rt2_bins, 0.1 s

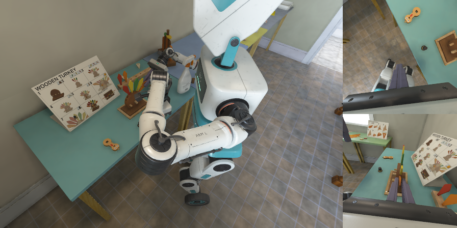R 418 -264 129, 56 67 -48, 76 -65 -2, 12. L 316 84 182, 0 0 -100, 50 -87 0, 0. Base. Camera 306 577 820, -6 -65 -75, -100 1 7

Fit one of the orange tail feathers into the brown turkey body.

0 128 128 128 128 128 128 207 128 128 128 128 128 128 254 128 128 128
